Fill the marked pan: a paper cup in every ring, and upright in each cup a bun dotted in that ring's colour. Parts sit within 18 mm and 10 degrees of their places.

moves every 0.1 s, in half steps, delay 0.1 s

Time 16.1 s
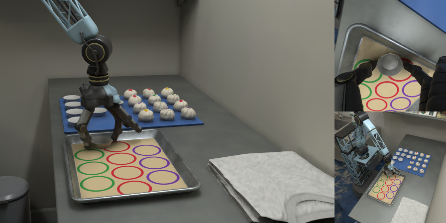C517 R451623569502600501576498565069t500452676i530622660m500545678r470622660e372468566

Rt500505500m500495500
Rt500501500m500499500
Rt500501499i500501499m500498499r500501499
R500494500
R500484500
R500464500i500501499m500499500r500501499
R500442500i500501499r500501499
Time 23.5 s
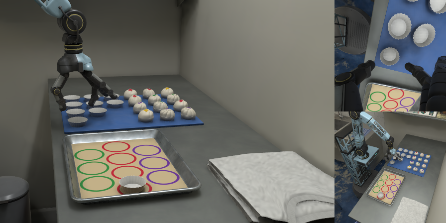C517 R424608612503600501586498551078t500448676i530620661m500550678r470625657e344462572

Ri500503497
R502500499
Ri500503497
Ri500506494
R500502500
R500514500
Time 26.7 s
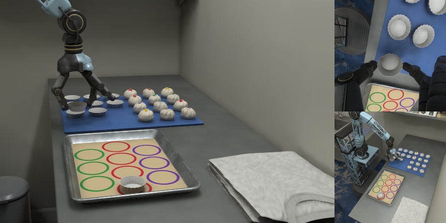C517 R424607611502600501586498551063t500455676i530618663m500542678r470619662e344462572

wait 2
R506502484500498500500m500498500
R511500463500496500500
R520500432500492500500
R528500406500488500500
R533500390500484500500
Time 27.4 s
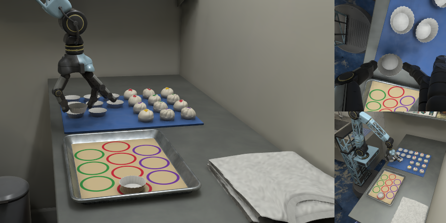C517 R427607602502600501584498554063t500455676i530617664m500541678r470619662e344462570

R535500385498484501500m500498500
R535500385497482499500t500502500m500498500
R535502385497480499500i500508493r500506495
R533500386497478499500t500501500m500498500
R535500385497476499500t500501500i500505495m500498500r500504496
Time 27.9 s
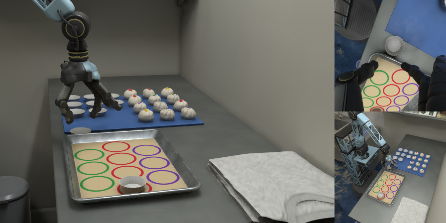C517 R436607571501600502573497568058t500457676i530621661m500539678r470622660e348462567

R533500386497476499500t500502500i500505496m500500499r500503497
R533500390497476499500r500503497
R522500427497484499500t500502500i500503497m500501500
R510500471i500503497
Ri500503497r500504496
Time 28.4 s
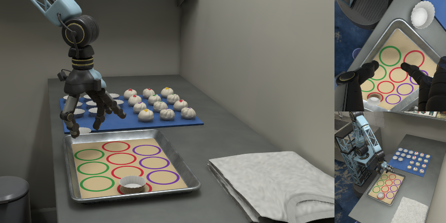C517 R443608550501600502561497579057t500458676i530622660m500539678r470622660e355463565

Rr500504496
Ri500505496
R498498505t500498500m500502500r500503497
R494494519500504500500t500494500i500502498m500506500
R487490542500510500500t500491500m500509500
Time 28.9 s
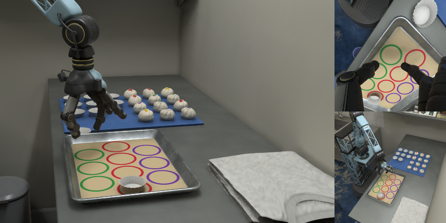C517 R443607551502600501561498579058t500458676i530625657m500540678r470621660e354463565

R478490573500518500500t500490500m500509500
R470494599503526501500t500493500r500503497
R467498610503534501500
R467502610503536501500m500502500
R468506607500532500500r500503497
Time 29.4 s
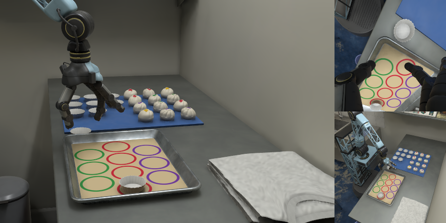C517 R436606572502600501577498564077t500448676i530624657m500549678r470620661e346462567

R470510595501524502500
R479510566503516501500r500503497
R490510538503510501500r500503497
R496506515r500503497
R498504505r500507494
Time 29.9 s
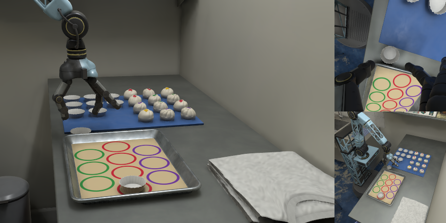C517 R431608589502600500586498550078t500448676i530624657m500550678r470618663e345462569

hold
Rr500508493
Rr500503497
R501510497
R501524497
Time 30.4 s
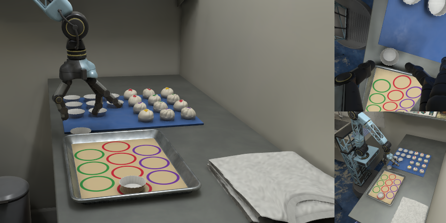C517 R431608590502600501586498551078t500448676i530624657m500550678r470625657e345462569

R502542499
R502552499t500501500m500499500
R500552500
R499544498i500498502m500498500r500498502
R499530498t500502500i500500499r500500501
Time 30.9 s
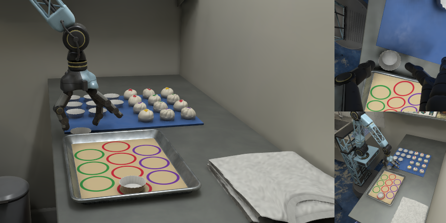C517 R431619589501600501586498551078t500448676i530624657m500549678r470625657e355463572

R500520500t500501500i500499501m500498500r500499501
R500510500i500501499m500499500r500500499
Rt500501500m500498500
Ri500498502r500501499
Rt500502500i500501499r500504496
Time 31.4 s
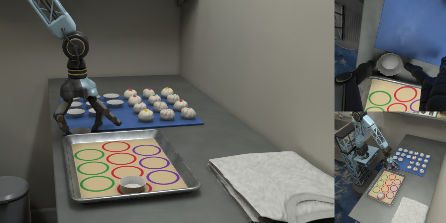C517 R431623589502600501586498551074t500449676i530624657m500547678r470620661e358464573

Rt500505500m500496500
Ri500501499m500495500
Rt500505500m500495500
Rt500505500m500495500
Rt500501500m500498500
Ri500497502r500504497
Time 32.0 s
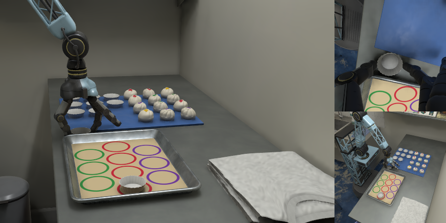C517 R431623589502600501586498551065t500454676i530625657m500543678r470620661e358464573

R500496500i500496503r500503497
R500488500i500496503r500502498
R500476500t500502499i500498502m500497499
R500464500r500498502
R500450500i500499501
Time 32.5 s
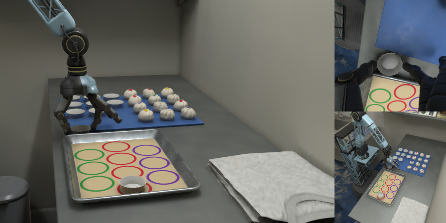C517 R431619589502600501586498551064t500454676i530620660m500542678r470622660e354463572

R500440500t500501500m500498500
R500444500r500500499
R500458500r500501499
R500478500r500500499
Rr500499501
